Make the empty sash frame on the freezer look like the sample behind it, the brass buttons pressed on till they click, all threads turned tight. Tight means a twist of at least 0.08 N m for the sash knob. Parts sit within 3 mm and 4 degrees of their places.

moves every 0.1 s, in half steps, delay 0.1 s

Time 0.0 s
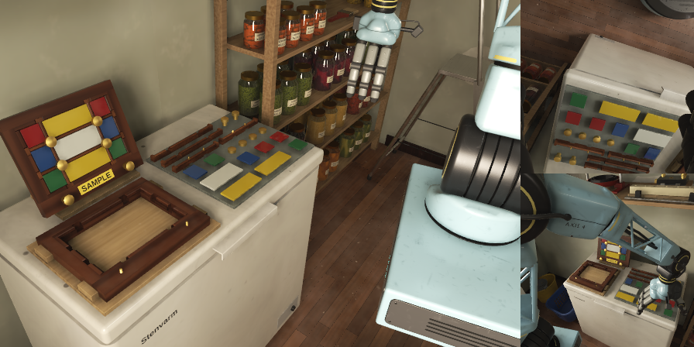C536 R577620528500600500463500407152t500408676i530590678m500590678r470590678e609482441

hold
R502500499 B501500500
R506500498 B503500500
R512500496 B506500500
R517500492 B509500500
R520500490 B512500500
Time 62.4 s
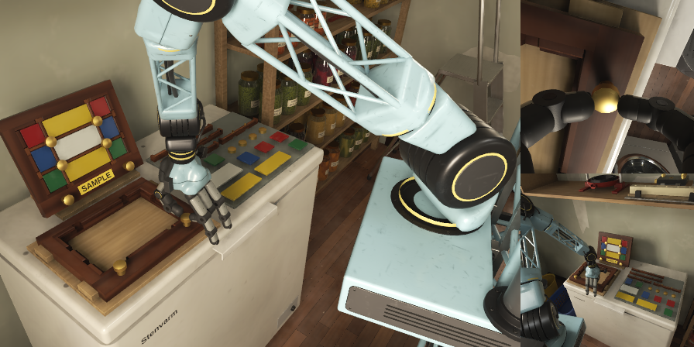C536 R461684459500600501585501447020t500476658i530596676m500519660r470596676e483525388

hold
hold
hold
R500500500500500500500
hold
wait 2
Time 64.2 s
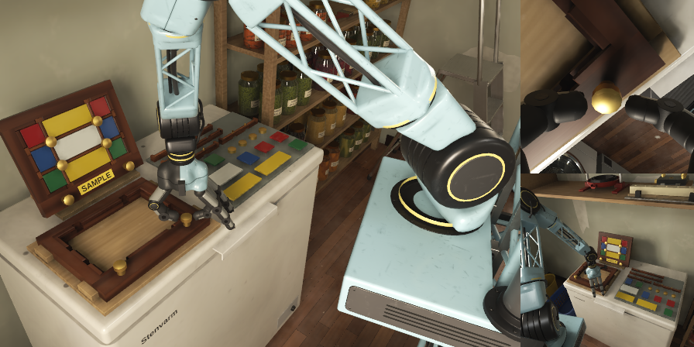C536 R461685459500600500594500535033t500470658i530615665m500527660r470612667e486520399

R500500503498396501500t500502500i500512491r500513490
R500500503498394501500r500510492
R498500501500392500500i500503498
R500500500500390500500i500502498r500503498
R500500500500388500500
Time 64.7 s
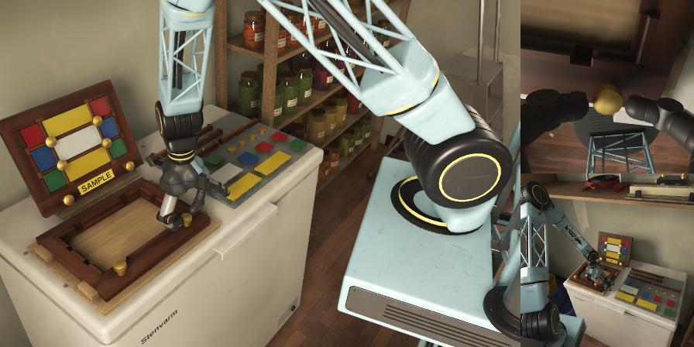C536 R461685459500600500535500594031t500472658i530624658m500526660r470624657e492514413

R500498500498384501500
R498500501498382501500
R498500501498380501500
R499500498500378500500
R499500498500376500500e519492546
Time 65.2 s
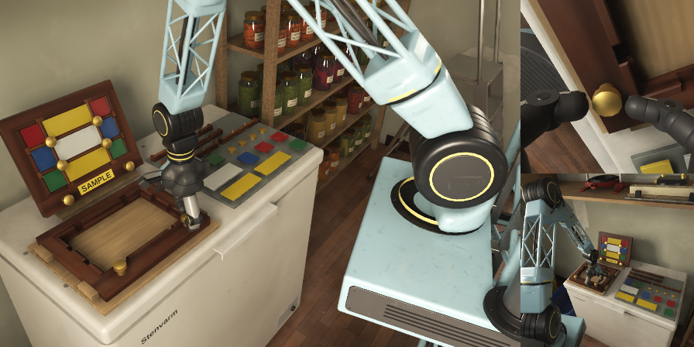C536 R461685459500600500436500577031t500472658i530625657m500526660r470625657e497511428

R500500497499376498500
R500500500497376500500
R500500500498378501500
R500498500498378501500
R500498497500376500500
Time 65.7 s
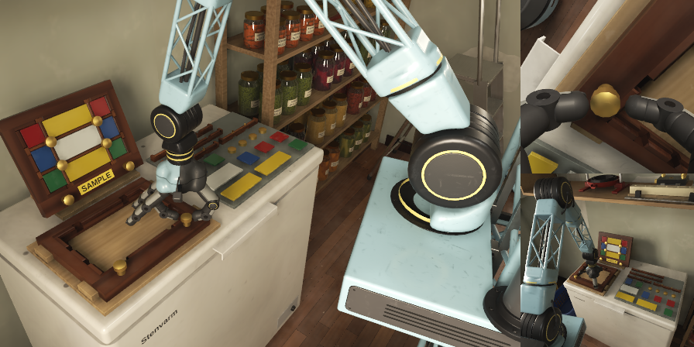C536 R461685459500600500402500479031t500472658i530625657m500526660r470625657e503510440

R502500499500376500500
R503500500498378501500
R503500500498378501500
R502500499500376500500
R502500499500376500500e520508547
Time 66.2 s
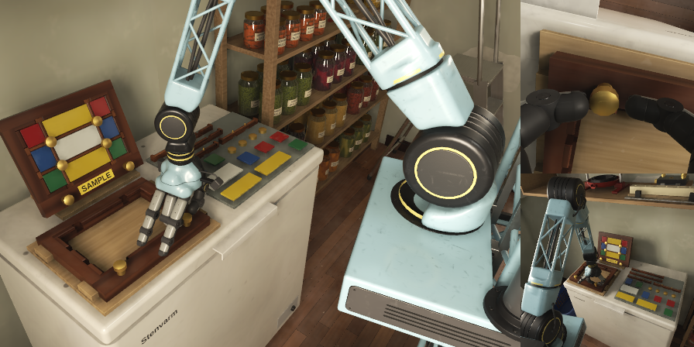C536 R461685458500600501485501401031t500472658i530625657m500526660r470625657e509510453

R502500499500378500500
R501500502498380501500
R501502502498382501500
R501500502498386501500
R501500502500390500500
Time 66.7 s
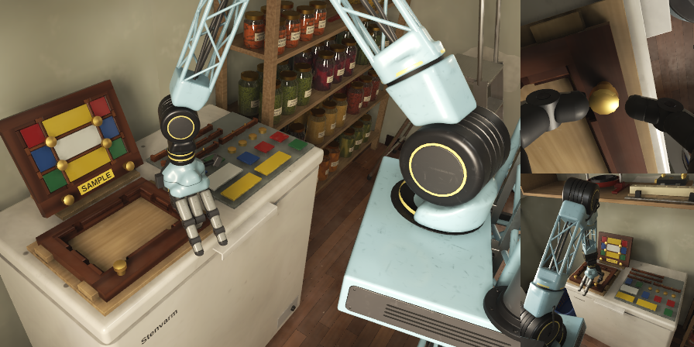C536 R461685458500600500577500437031t500472658i530625657m500526660r470625657e515514467

R501500502500408500500
R501500502500430500500
R500500500498460501500
hold
hold
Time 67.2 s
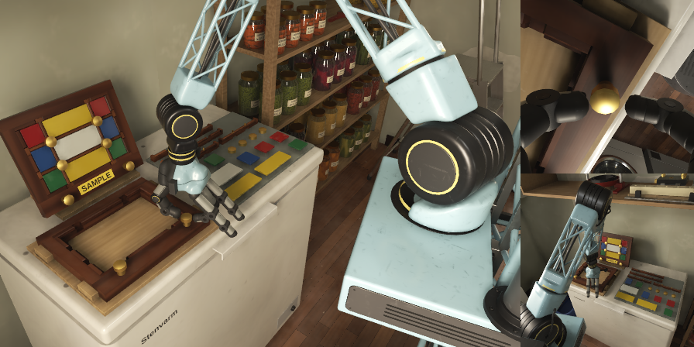C536 R462685459500600500597500475031t500472658i530625657m500526660r470625657e519517475

hold
R500498500500504500500t500503500m500496500
R500498500502506499500t500505500m500495500
R500498500502506499500m500495500
R499498498500506500500t500504500m500495500
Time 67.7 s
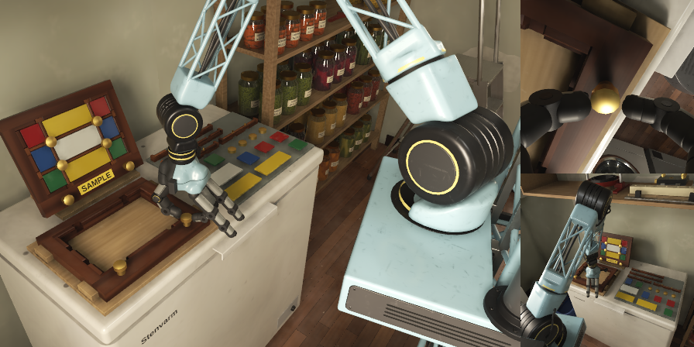C536 R461685459500600500596500472023t500475658i530625657m500521660r470625657e519516474

R502500499500514500500t500498500m500495500
R503500500500526500500m500498500
R500502500500548500500t500502498i500498502m500495497r500499501
R500500500500570500500i500495505r500497503
R499500498500592500500t500504499i500494505m500495498r500496504
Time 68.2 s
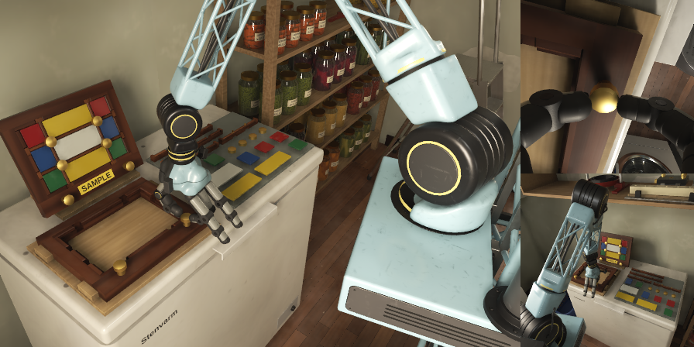C536 R462685459500600500582500443021t500475658i530623658m500518660r470624658e517514470

R499500498500606500500i500496503r500496504
R499502498499616498500t500504499i500499501r500496503
R500502500500620497500i500501499m500495498r500497502
R500502500500622497500t500505498r500497502
R502502499502620499500i500499500m500494498r500494504e470490437
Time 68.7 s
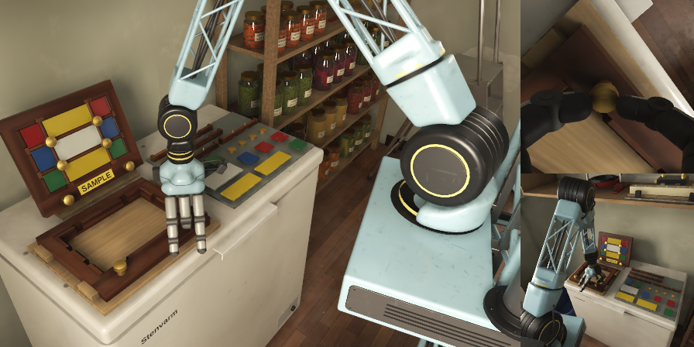C536 R461684459500600500486500401020t500475658i530617664m500518660r470617663e510511457

R502502499500620500500i500496503m500494497r500493505
R502502499500620500500t500506498i500494504m500493497r500492505
R502502499499622498500t500506497i500493505m500492496r500493505
R503502498500622497500t500508497i500494504m500491496r500494504
R503502498502622499500i500494504m500490496r500494503
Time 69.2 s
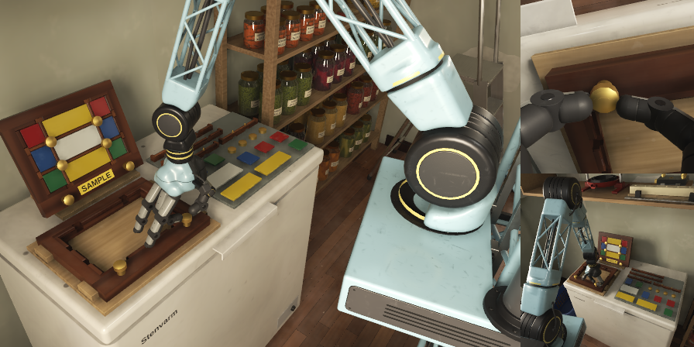C536 R460684459500600500411500455020t500475658i530610669m500518660r470607670e505509444

R503502498502620499500
R502502496500620500500t500509496i500495503m500488495r500495502
R502502496500620500500i500496502m500487494r500496502
R504502495500620500500t500509495i500496502r500495503
R502502496500620497500i500495502m500486493r500495503e472508439
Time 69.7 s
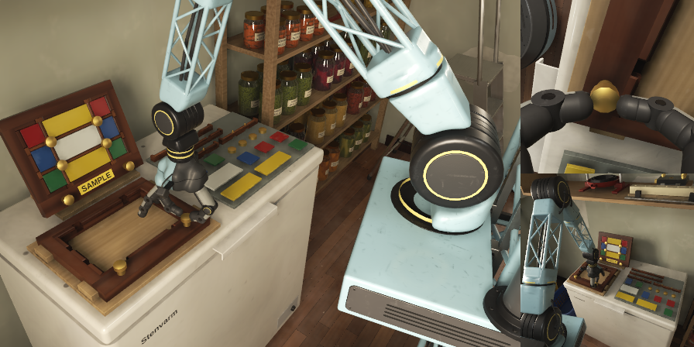C536 R461684460499600500417500556020t500476658i530603673m500519660r470600674e500510432

R501502494499622498500i500495502r500496502
R501502494502622499500i500495502
R501502494502620499500i500496502r500498501
R501504494502620499500
R501504494500618500500
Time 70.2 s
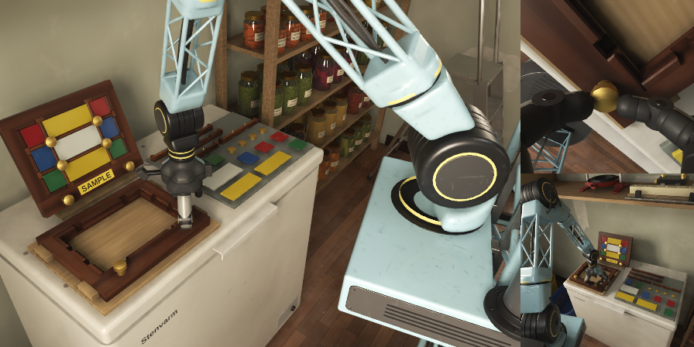C536 R461684460500600500508500600020t500476658i530596676m500519660r470595676e494512418

R499502496500614500500
R499502496499608498500
R499502496499606498500e474528435
R499502496500604500500
R499502496502602499500
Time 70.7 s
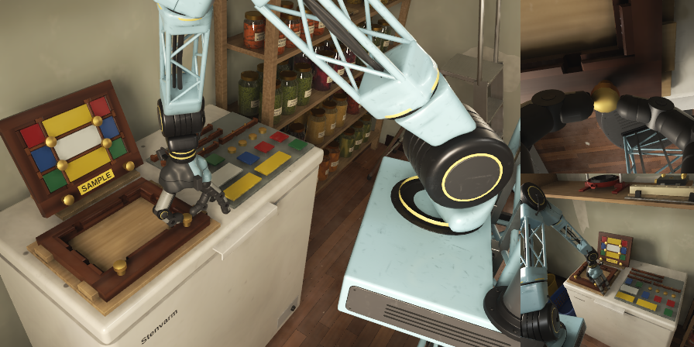C536 R462684459499600500591501542020t500476658i530595676m500519660r470595676e488517403

R498502497502600499500
R498502497500600500500
R498502497500598500500
R499502498500590500500
R499502498499576498500
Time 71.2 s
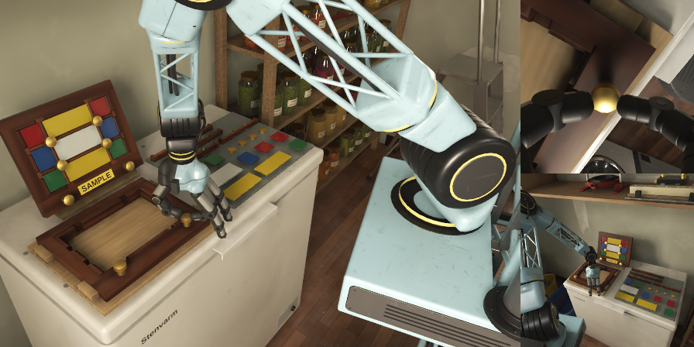C536 R461684459500600501594500467020t500476658i530595676m500519660r470595676e484524391

R499502498500552500500e488522474
R499502498500526500500
hold
hold
R500500500500500500500
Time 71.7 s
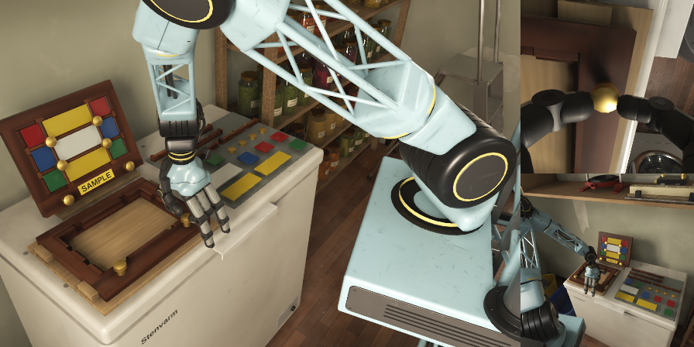C536 R461684458500600500583501445020t500476658i530595676m500519660r470595676e483526387

hold
hold
hold
R500500500500500500500
hold
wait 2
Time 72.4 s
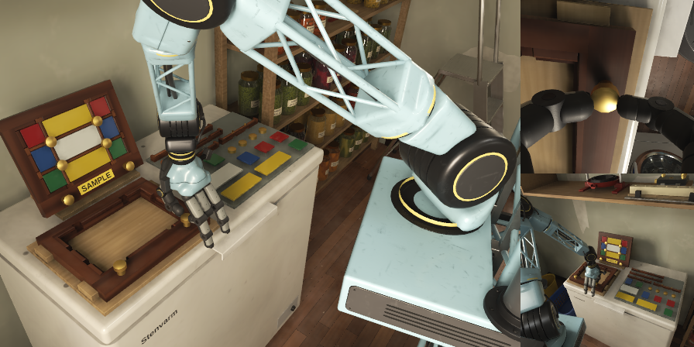C536 R461684458499600501583501444020t500476658i530595676m500519660r470595676e483526387

Ri500499500m500487494
Rt500504498m500494498
R500502500499494498500t500499500i500501500m500499500
Ri500501500m500501500
hold
Rt500498500m500502500
R502502499t500497500m500502500
Rt500494500i500503498m500507500r500504498
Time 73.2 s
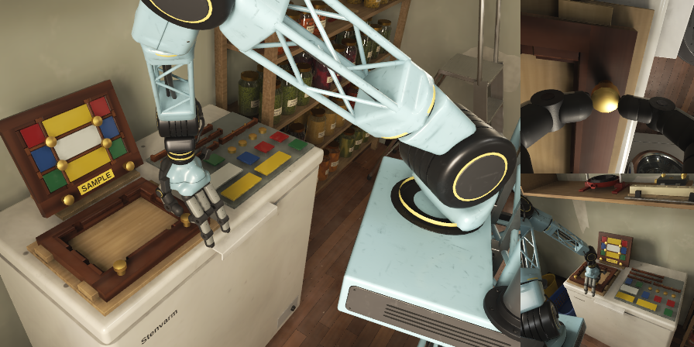C536 R461684458500600500584500446023t500474658i530596676m500520660r470595676e482527387

Rt500497500i500516491r500516492
Ri500517491r500517491
Ri500516490r500516490
R500500500500498500500i500514489r500512491
R500500500500492500500t500501500i500511491r500511491
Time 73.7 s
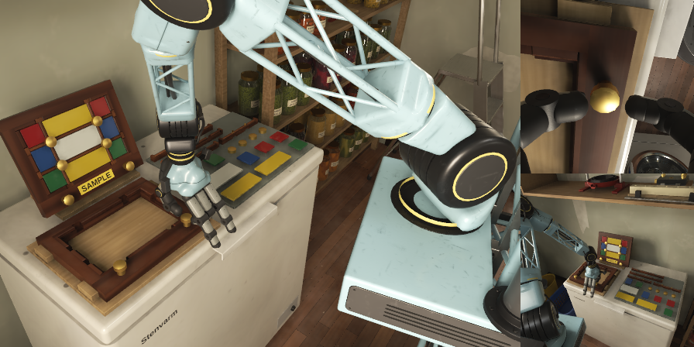C536 R461684458500600500584500446032t500471658i530618662m500526660r470617663e482527387

R500500500500478500500i500509493r500509493
R500500500500460500500
R501500502500438500500
R501498502498420501500r500501499
R500498503498408501500e515474544
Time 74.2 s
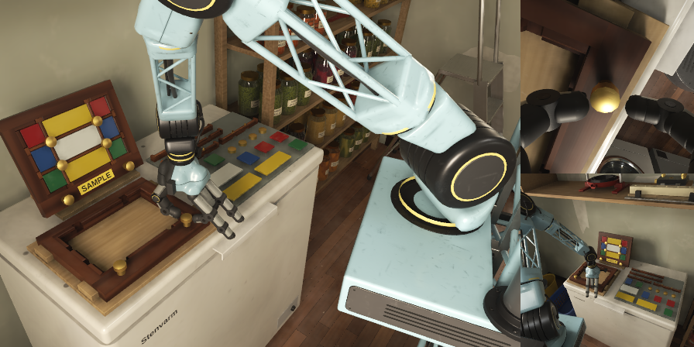C536 R461685458500600500599500484031t500472658i530625657m500526660r470624657e484523393

R500498503500404500500
R500500500500400500500
R500500500500400500500
R500500503498398501500
R498500501498396501500
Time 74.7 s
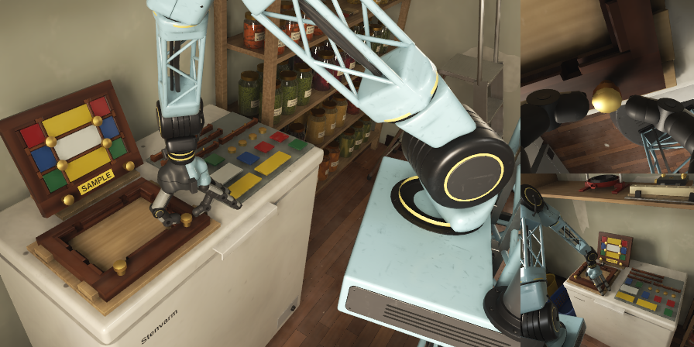C536 R461685459500600500569500572031t500472658i530625657m500526660r470625657e489517405

R498500501498392501500
R500500500500390500500
R500498500500386500500
R500498500500384500500
R500500500498380501500
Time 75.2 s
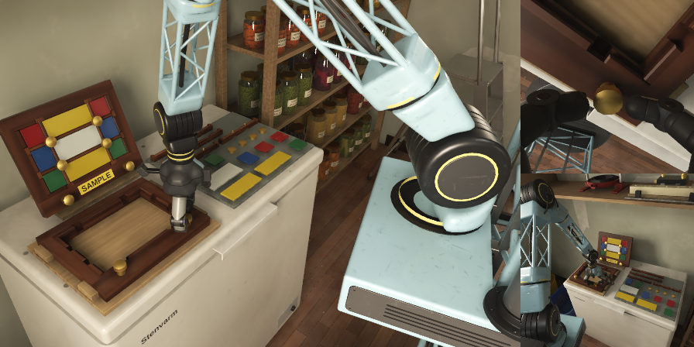C536 R461685459500600501477499597031t500472658i530625657m500526660r470625657e494512420

R500500500498378501500
R499500498498376501500e520492550
R499500498500376500500
R499500498500376500500
R500500500500378500500
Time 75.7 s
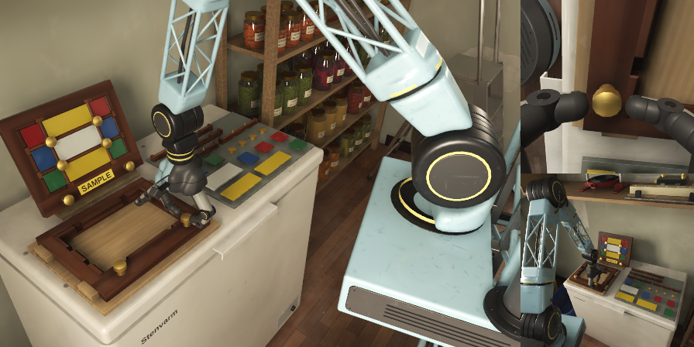C536 R461685459500600500406500534031t500472658i530625657m500526660r470625657e499510432

R500498500497378500500
R502500499499376498500
R502500499500376500500
R502500499498376501500
R502500499498378501500
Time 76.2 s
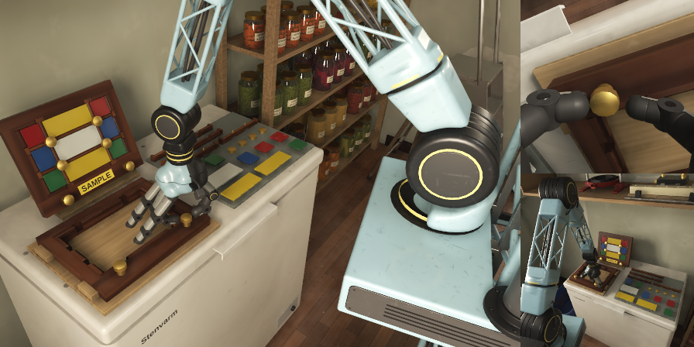C536 R461685458500600500434500425031t500472658i530625657m500526660r470625657e505510445

R501500502498378501500
R502500499500376500500
R502500499500376500500
R503500500500378500500
R501500502498382501500
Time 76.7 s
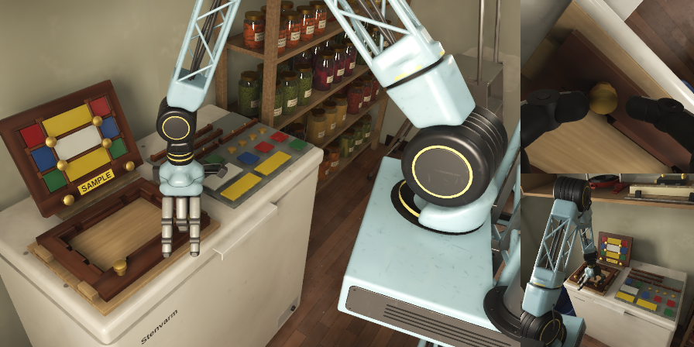C536 R461685458500600501536501407031t500472658i530625657m500526660r470625657e511511459

R501500502498384501500
R501500502498386501500
R501500502500398500500e522516546
R501500502500418500500
R500500500500446500500
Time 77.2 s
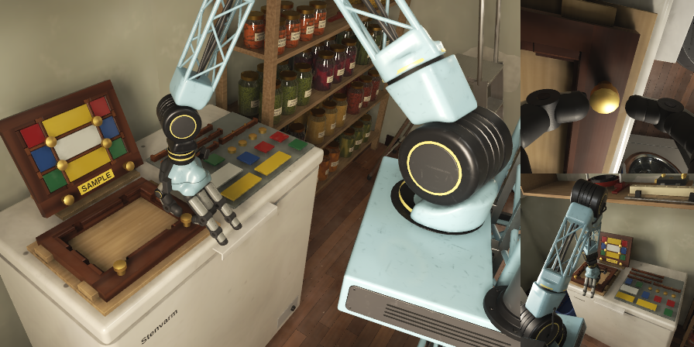C536 R461685459500600501595500467031t500472658i530625657m500526660r470625657e518515472

R500500500500474500500
hold
hold
hold
R503500500498504501500t500501500m500498500
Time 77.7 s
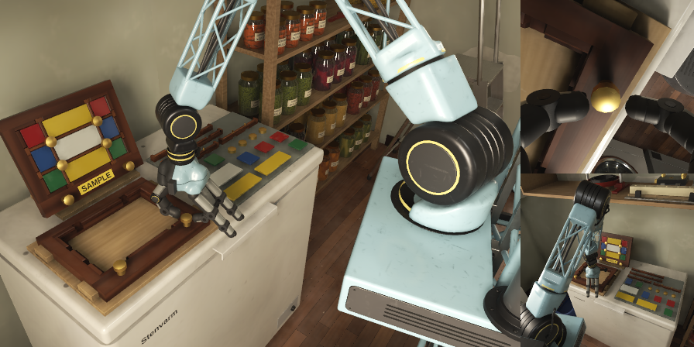C536 R461685459500600501596500473031t500472658i530625657m500526660r470625657e518516474

Rt500505500m500495500
R500500500498506501500
R500500500500508500500m500495500
R500500500500516500500t500498500m500495500
R502500499499526498500m500495500
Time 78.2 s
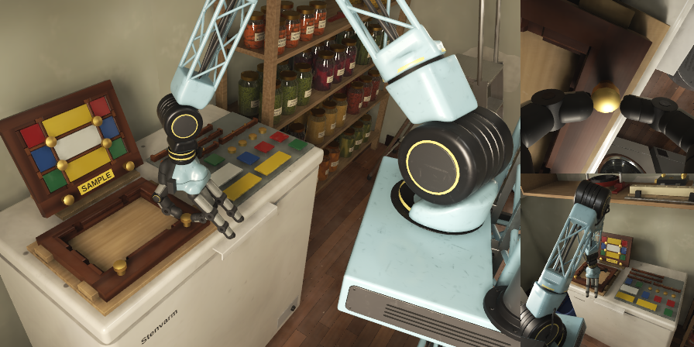C536 R461685459500600500594500467022t500475658i530625657m500520660r470625657e518516473

R502500499499548498500m500495500
R500500500500568500500t500502499m500498499r500499501
R499500498500590500500t500504499i500497502m500497498r500495504
R497500500502606499500t500506499i500496504m500496498r500494505
R498502501502616499500i500496504r500494505
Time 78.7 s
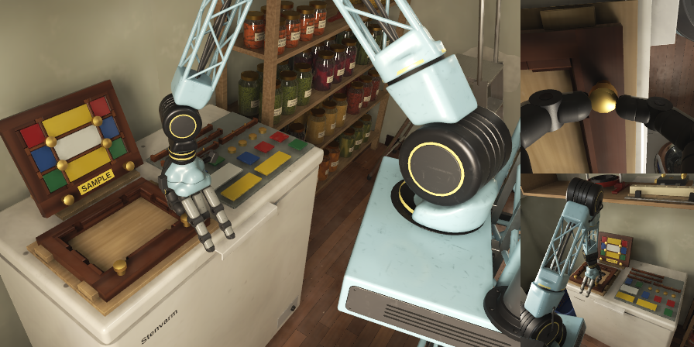C536 R461685458499600499555500417020t500474658i530622659m500518660r470621660e514513464

R500502500502620499500i500494505r500494505
R502502499500622500500i500497502m500495498r500495504
R502502499500622500500t500504498r500496503
R502502499499620498500
R502502499499620498500
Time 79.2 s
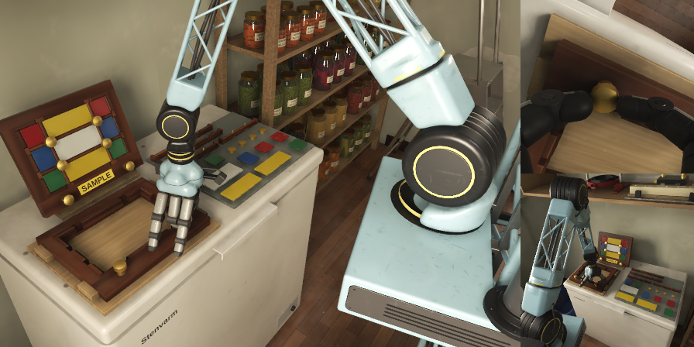C536 R461684459499600500445500416020t500475658i530613667m500518660r470614665e508510451

R502502499500620500500
R502502499502622499500t500505498i500504497m500493497r500497502
R503502498500622497500e472502439
R503502498499620498500t500506497i500502498m500492496r500495503
R503502498500620500500i500500499m500491496r500495503
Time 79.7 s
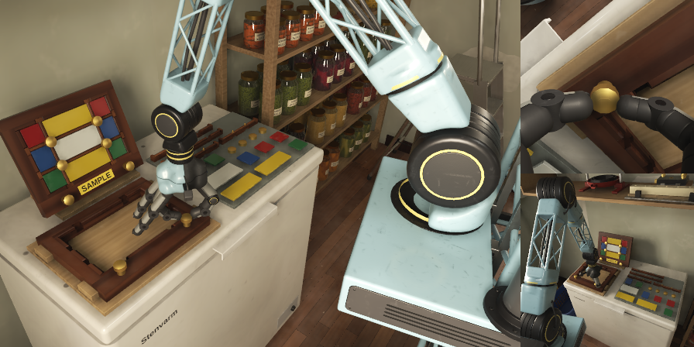C536 R460684459500600500400500507020t500475658i530613667m500518660r470610668e502509438

R503504498502620499500t500507497m500490496r500494503
R503502498500622497500i500501499m500489495r500494503
R503502498500622497500t500507496r500495503
R505504496500620500500t500508496i500503498m500488494r500495503
R504504495502620499500i500502498m500487494r500495503
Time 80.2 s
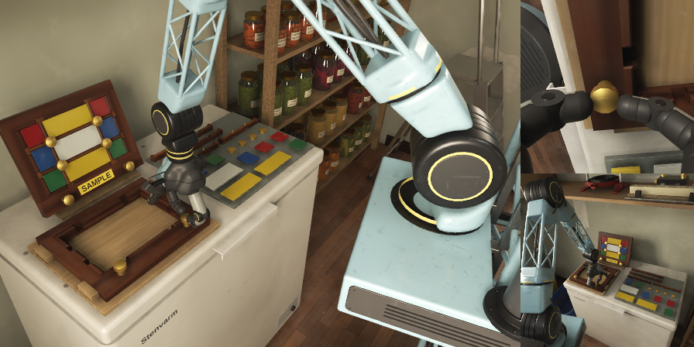C536 R461684460500600500458500591020t500476658i530608670m500519660r470602673e496511425

R504502495502620499500t500509496i500502499m500486494r500495503
R502502496499620498500i500501499r500495502
R502504496500618500500
R502504496500614500500t500508495i500502499m500486493r500497501
R502504496500608497500e472526436
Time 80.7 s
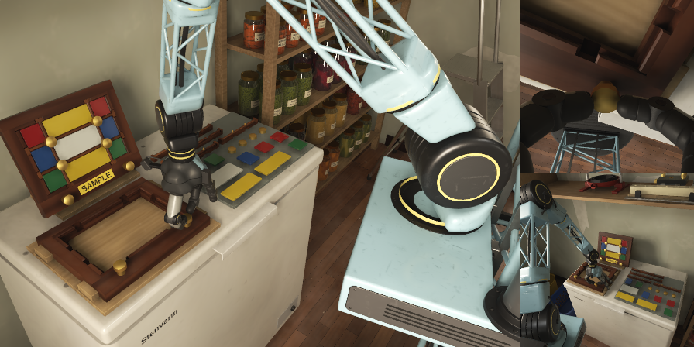C536 R461684459500600500548500588020t500476658i530605672m500519660r470596675e491515411

R502504496499606498500
R502504496500604500500
R500504497500602500500
R500504497499600498500
R500502497499600498500e478532444
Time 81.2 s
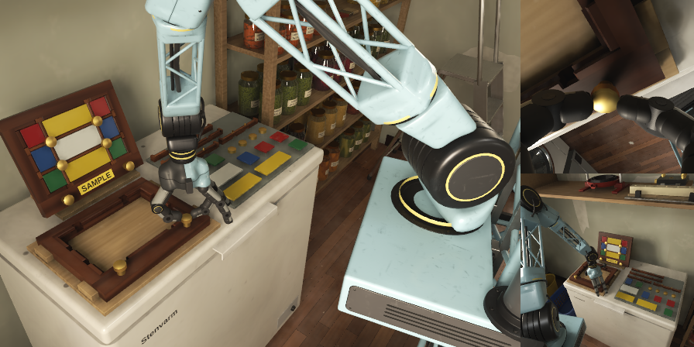C536 R462684459500600499600500507020t500476658i530608670m500519660r470596676e486520398

R500502497502598499500
R500502497502590499500
R500502497500576500500
R499502498500552500500
R500502500500526500500
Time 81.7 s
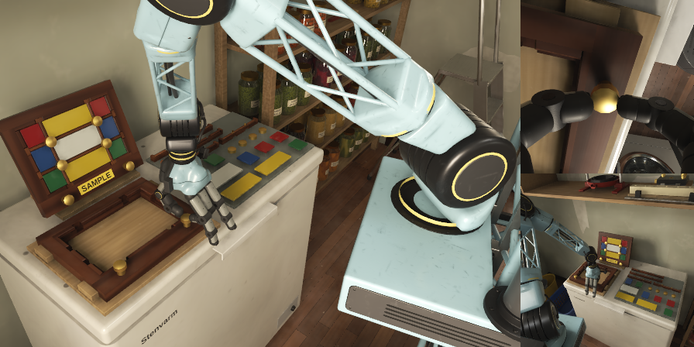C536 R461684459499600500585500447020t500476658i530608670m500519660r470595676e483526388

hold
hold
R500504500500496497500t500507496m500489495
R499504498500494497500t500502499m500496499
R499504498499490498500t500499500m500500501
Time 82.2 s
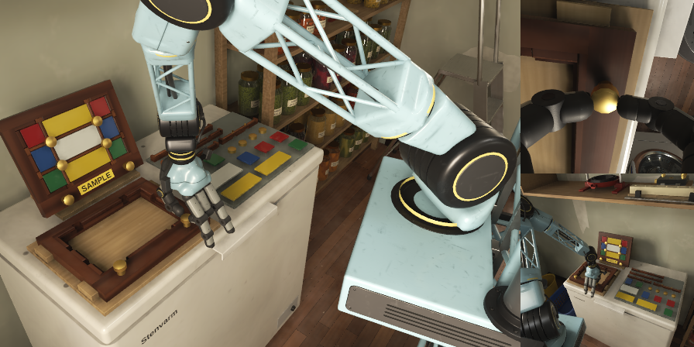C536 R461684459500600500584500446020t500476658i530608670m500519660r470595676e482527387

R499504498500486500500m500501500
R500504500500470500500t500498500
R502504499500450500500m500502500
R501504502500428500500t500496500m500504500e509482528
R501502502500414500500t500495500i500505496m500508500r500510495
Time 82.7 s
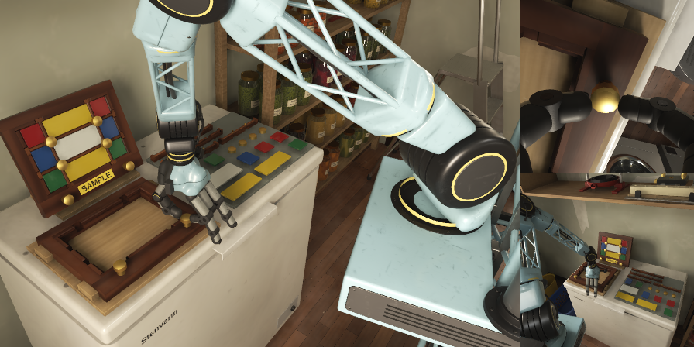C536 R461685458501600500597499476024t500473658i530608670m500521660r470595676e483525391

R501500502500406500500t500496500i500509494r500516491
R501498502498402501500t500499500i500509493m500504500r500517490
R501498502498400501500t500501500i500511491m500500501r500515490
R500500500500398500500i500509493m500499500r500511492e518476547
R498500501500398500500m500499500r500509493
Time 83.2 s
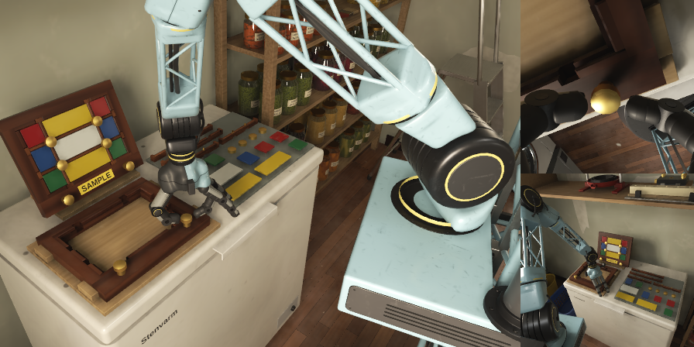C536 R461685459500600501582499558032t500471658i530621660m500526660r470617663e488518403

R498500501500394500500i500503497r500507495
R500498503498390501500i500501499
R500500500498388501500r500502498
R499498498498386501500
R499500498500382500500r500501499
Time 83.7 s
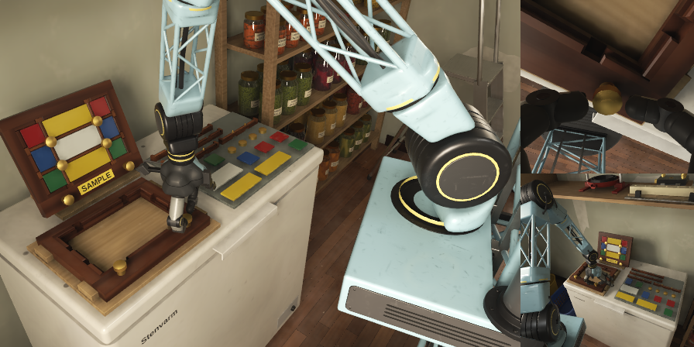C536 R461685459500600501499499600032t500471658i530625657m500526660r470622660e493513418

R498500501500378500500r500503497
R500500500500378500500r500503497
R500498500498376501500r500504496
R502500499497376500500r500503497e521494552
R500500500500376500500r500503497
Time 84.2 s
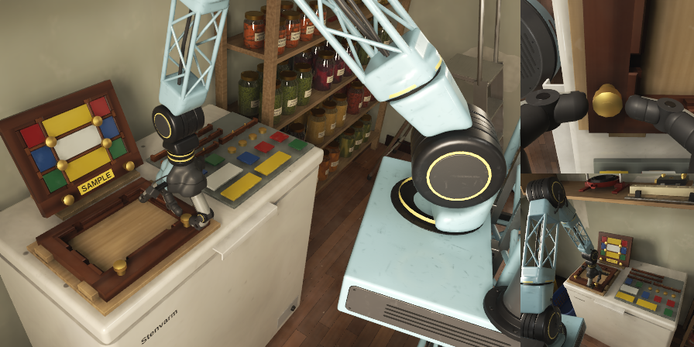C536 R461685459500600500407500536032t500471658i530624657m500526660r470620661e499510432

R499500498500376500500
R499498498498376501500r500503497
R500500500497376500500r500503497
R502500499500378500500r500503497
R500500497500378500500r500503497
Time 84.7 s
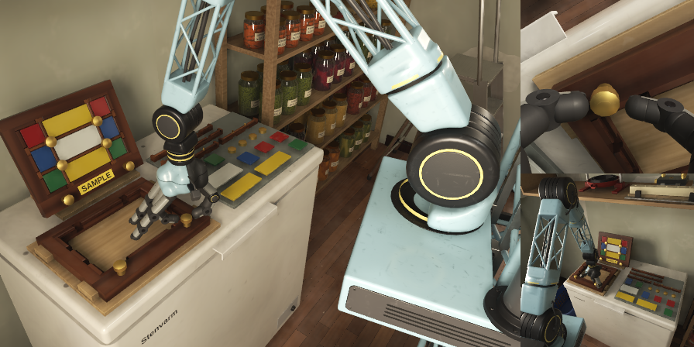C536 R461685458500600500425500433032t500471658i530624657m500526660r470617664e504510444

R502500499498376501500
R501500502498376501500
R503500500498376501500
R503500498500376500500
R503500500500380500500
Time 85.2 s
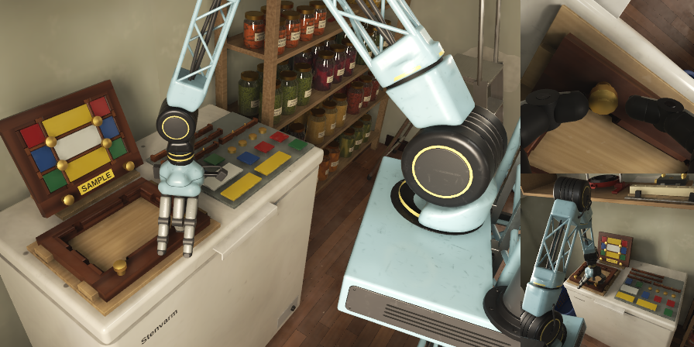C536 R461685458500600500525500403032t500471658i530624657m500526660r470616665e511512459

R501500502500382500500
R501500502498384501500e524516552
R500500500498388501500
R500502500498406501500
R501500502500428500500
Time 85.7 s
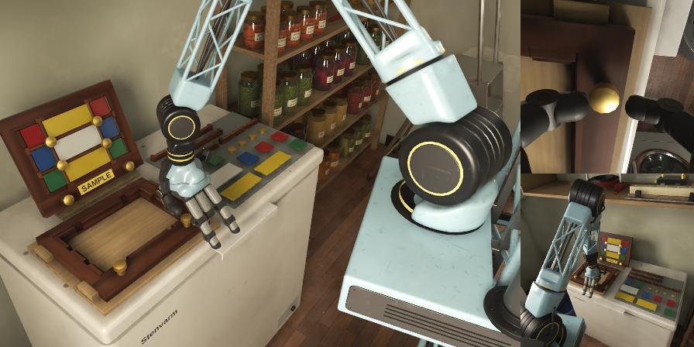C536 R461685459501600500593499463032t500471658i530624657m500526660r470616665e517516471

R501500502500458500500
R500500500
hold
hold
R500500500500500500500
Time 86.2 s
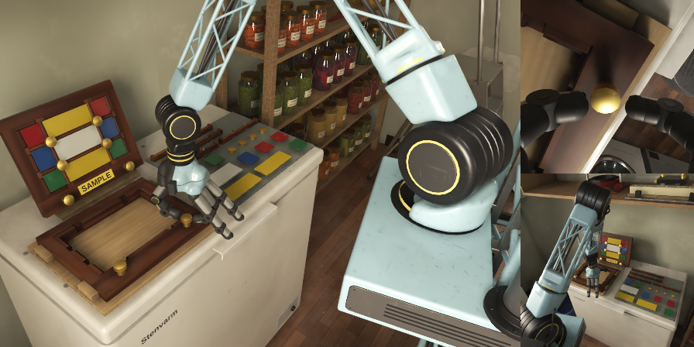C536 R462685459501600500597499475032t500471658i530624657m500526660r470616665e518517474

hold
hold
R501498502500502503500t500503500m500497500r500509492
R501496502500506503500t500505500m500495500
Rm500495500
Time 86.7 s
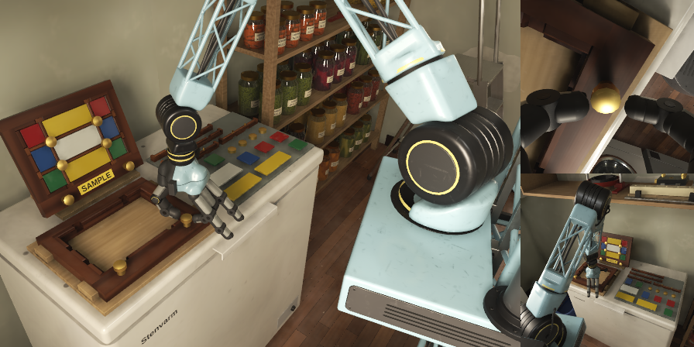C536 R462685459500600500596500473027t500473658i530624657m500524660r470619662e519516474

R500498500500508500500t500504500m500495500
R500500500500514500500t500499500m500495500
R502500499500526500500t500498500m500495500
R502500499500548500500t500501499m500497499r500504496
R500502500500570500500t500503498i500496503m500497498r500502498
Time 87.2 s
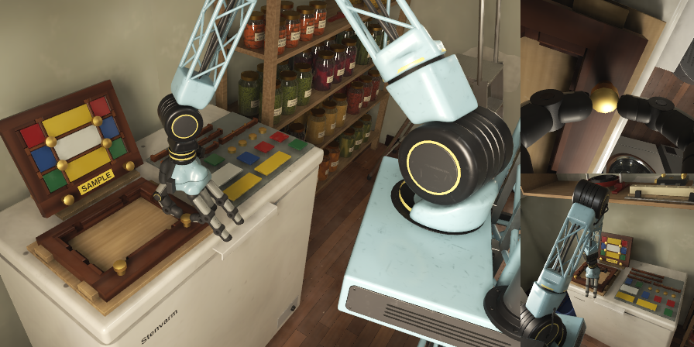C536 R462685459499600500589500455021t500474658i530624657m500518660r470620661e517515471

R499502498502592499500t500505498i500494505m500496498r500501499
R499500498502606499500i500494505r500501499
R499500498499614498500i500495504
R500500500500616500500r500502498
R500502500500616500500i500497502r500502498
